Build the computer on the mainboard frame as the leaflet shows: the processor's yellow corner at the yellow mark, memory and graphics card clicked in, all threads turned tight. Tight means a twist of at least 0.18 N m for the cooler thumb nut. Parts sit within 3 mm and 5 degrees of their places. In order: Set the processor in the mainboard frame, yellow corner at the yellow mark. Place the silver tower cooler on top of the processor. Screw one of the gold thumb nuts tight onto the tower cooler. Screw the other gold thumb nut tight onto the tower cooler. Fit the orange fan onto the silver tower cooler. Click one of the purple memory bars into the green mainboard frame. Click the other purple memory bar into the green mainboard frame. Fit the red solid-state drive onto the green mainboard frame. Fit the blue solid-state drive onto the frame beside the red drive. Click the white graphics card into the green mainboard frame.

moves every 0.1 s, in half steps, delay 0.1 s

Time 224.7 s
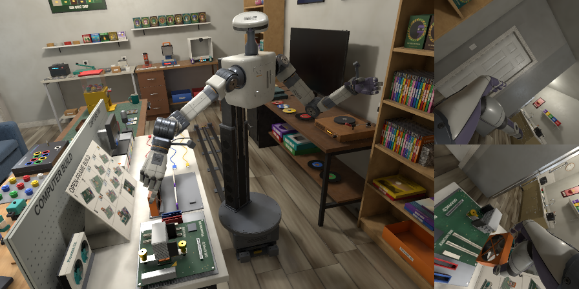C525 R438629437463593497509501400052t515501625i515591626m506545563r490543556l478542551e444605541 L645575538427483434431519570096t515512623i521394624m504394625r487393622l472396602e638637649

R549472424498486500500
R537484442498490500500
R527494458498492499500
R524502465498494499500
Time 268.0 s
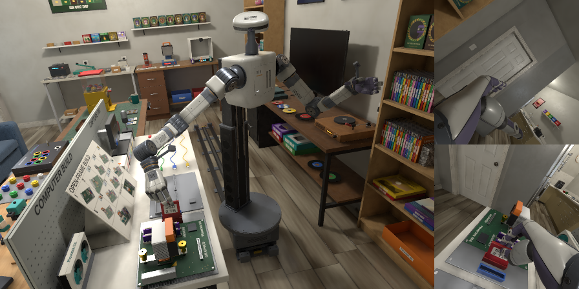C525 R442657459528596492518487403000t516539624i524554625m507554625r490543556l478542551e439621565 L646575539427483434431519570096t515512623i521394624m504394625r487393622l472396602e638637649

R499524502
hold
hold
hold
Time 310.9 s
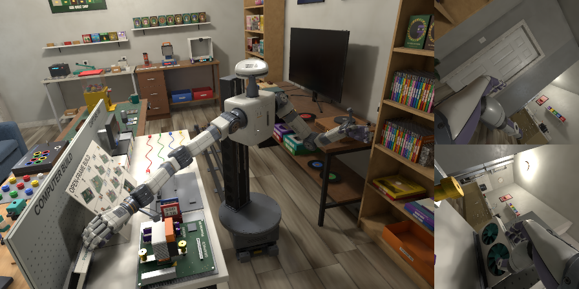C525 R388662416436559451501436423057t516517624i521590625m504588625r488583621l472585609e443650537 L646633538427483434431519570096t515512623i521394624m504394625r487393622l472396602e638695649

hold
R499508502504500501500
R501510504507498502500
R503510503507498502500t500502499i500493500m500494500
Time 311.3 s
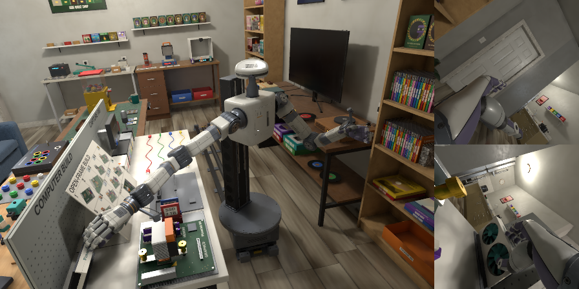C525 R389662416436559451502437422057t516517624i521590625m504588625r488583621l472585609e442650538 L646633538427483434431519570096t515512623i521394624m504394625r487393622l472396602e638695649

R500510502505500505500t500503499i500493500
R500510502505500505500t500504499i500492500m500493500
R499510502507500502500t499492501i500494500m500495500
R496506499504502499500i501494500m500495500
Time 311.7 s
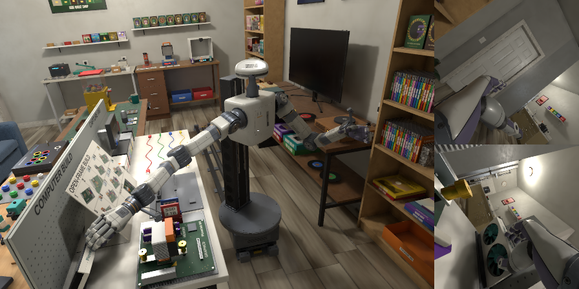C525 R390662416434558451506439421051t516520624i521586625m504586625r488583621l472585609e442650538 L646633538427483434431519570096t515512623i521394624m504394625r487393622l472396602e638695649

R493500496501504494500t499489501i501497500m500497500r500502500l500502500
R492498492498504492500i501497500
R494494491498504492500t500495500i501500500m499501500r500505500l501502500
R496494491496504493500i500501500l501502500
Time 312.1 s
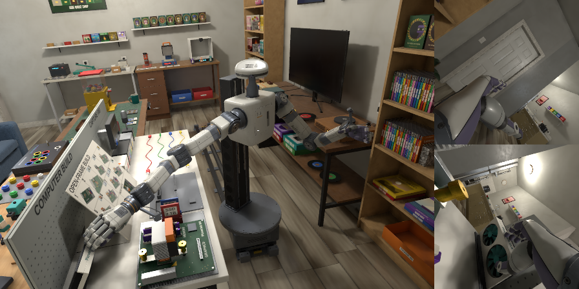C525 R389661415436560452502438421060t515509625i521584625m504584625r488585621l472587609e442648537 L646633538427483434431519570096t515512623i521394624m504394625r487393622l472396602e638695649

R498492490496504493500i500502500m500503500l500502500
R499492494i499503500l500502500
Rm500502500
Rm500501500
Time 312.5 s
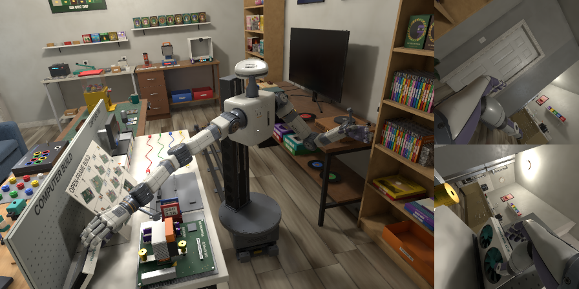C525 R389660414437561452498437422066t515506625i521587625m504587625r488588621l473588609e444646535 L645633538427483434431519570096t515512623i521394624m504394625r487393622l472396602e638695649

hold
Rt499500499
R500498498497502497500t500502500i500498500m500499500r500493500l499495500e501494496
R497498497494506491500t500507500i500495500m500498500l499495500e506494490
R495496495488510484500t499502500i500499500m500499500r499500500l499502499
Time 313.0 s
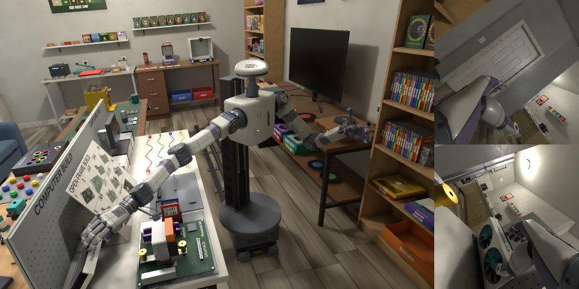C525 R389660414438562452495436424065t516507624i521585625m504586625r488583621l473582611e444645534 L645633538427483434431519570096t515512623i521394624m504394625r487393622l472396602e638695649

R495496495485514479500
R493500496482516478500t499500500r500503500l501502499
R493500496482516478500l500504499
R493502498482516476500t500504500i500498500m500499500r500494500l499498499
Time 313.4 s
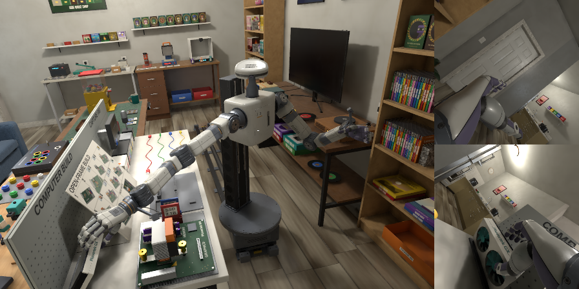C525 R387660413442565451477429433064t515507624i521586625m504586625r488586621l474582611e448647531 L645633538427483434431519570096t515512623i521394624m504394625r487393622l472396602e638695649

R495500497482516476500t500510500i500495500m500498500
R496502499482516476500t501518499i500490500m500495500
R496504501482516478500t502528496i500486499m500493499
R496504501483514480500t501515498i500493499m500496499
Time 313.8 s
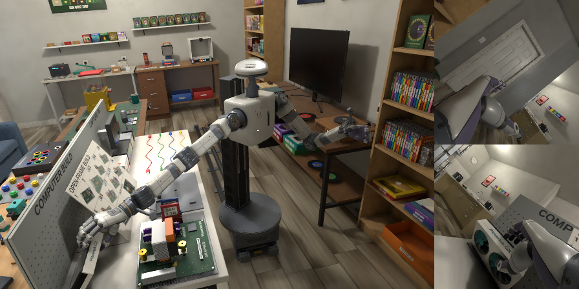C525 R387660412448568449460427444051t516516624i521580625m504583625r487581621l472582610e452648528 L645633538427483434431519570096t515512623i521394624m504394625r487393622l472396602e638695649

R499506502485514481500t499494500i500502500m500499500r500501500l500502499
R499506502487512482500t500492501i500499500m500500501r500499500l500500499
R499508502490510484500t500491501
R500508502493506487500
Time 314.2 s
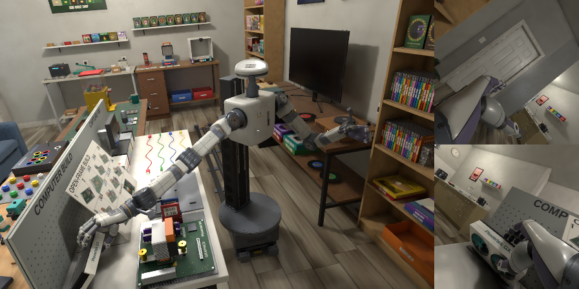C525 R387662413453570446444429457053t516512625i521580625m504580625r487580621l472582609e455649526 L646633538427483434431519570096t515512623i521394624m504394625r487393622l472396602e638695649

hold
Rt499501500
Rt499503500
Rt499504499
Rt499500499i500495500m500495500r500495500l500493500
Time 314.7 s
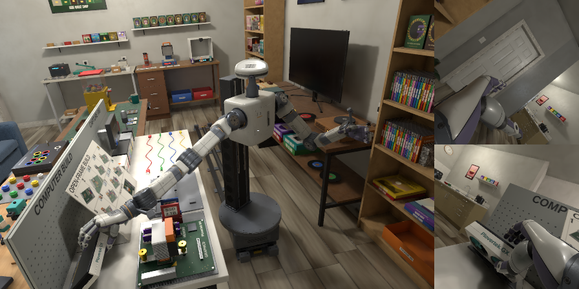C525 R387662413454570446442430458055t516510625i521579625m504580626r487580621l472582609e455649526 L646633538427483434431519570096t515512623i521394624m504394625r487393622l472396602e638695649

R500502500498502499500
R502506501497502497500t499499500i500495500m500495500r500495500l500493500
R504508501497502495500i500495500m500495500r500495500l500494500
R502506501497502495500i500495500m500495500r500495500l500494500
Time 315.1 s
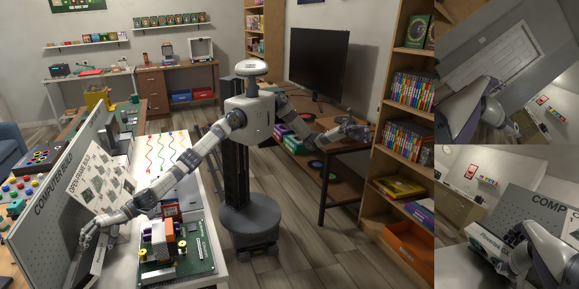C525 R387663413455570445441430460051t515508624i521574625m504574625r487575621l472574609e455650526 L646633538427483434431519570096t515512623i521394624m504394625r487393622l472396602e638695649

Ri500495500m500495500r500495500l500495500
Ri500495500m500494500r500495500l500495500
R500500500t500502500i500495500m500495500r500495500l500495500
Ri500495500m500494500r500495500l501495500
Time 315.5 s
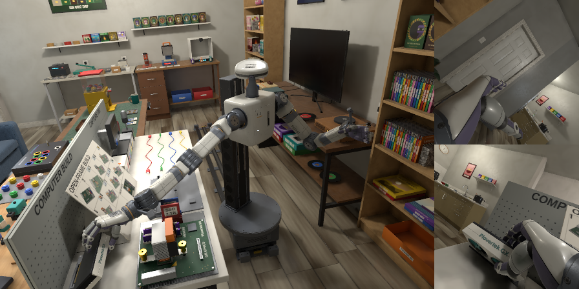C525 R388664413456570445439431461046t515508624i521569625m504569626r487569621l472568609e455651526 L646633538427483434431519570096t515512623i521394624m504394625r487393622l472396602e638695649

Ri500495500m500494500r500495500l501495500
Ri500495500m500494500r500495500l500496500
Ri500495500m500494500r500495500l500496500
Ri500495500m500494500r500495500l500496500
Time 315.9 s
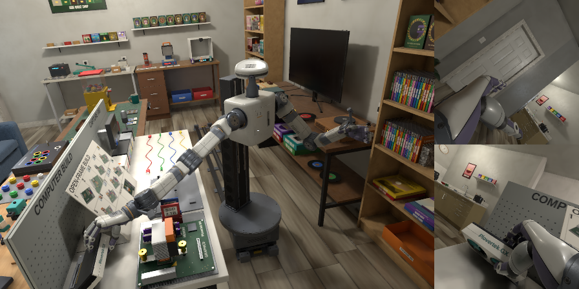C525 R388664413456570445439431461040t516507624i521562625m504561626r487563621l473562609e455651526 L646633538427483434431519570096t515512623i521394624m504394625r487393622l472396602e638695649

Ri500494500m500494500r500495500l500496500
R500498500i500499499m500494499r500495500l500496500
R500492500501500496500t499508500i500498499m500499499r500493500l500495500
R502484501502500491500t501529497i499489496m500496497
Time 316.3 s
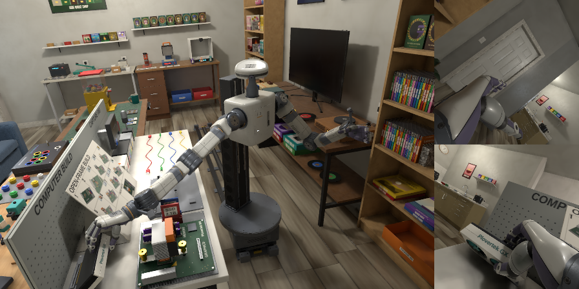C525 R388663413456570445439431461037t516505624i521559626m504555626r487556622l472557609e455651526 L646633538427483434431519570096t515512623i521394624m504394625r487393622l472396602e638695649

R505478503502500489500t503546490i499480492m501491495
R507474504503500489500t505554482i498473487m501485492r501493497
R512470505503500487500r502491496
R516466506503500487500t505553481i497469485m501481491r502490495l500496500
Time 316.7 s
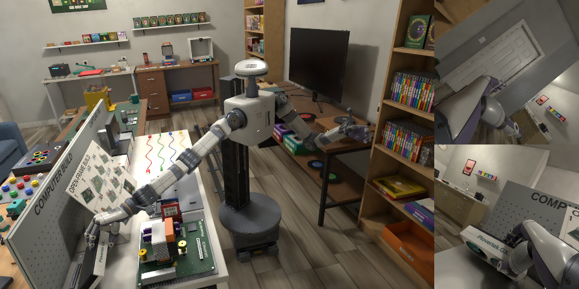C525 R389660414461575446434437460032t516511624i522559626m503557626r487554622l472554609e454649526 L645633538427483434431519570096t515512623i521394624m504394625r487393622l472396602e638695649

R518464508503500485500
R514468507501500487500e491488504
R509480504i498468484m499480489r501491496
Rt502553481l501498499
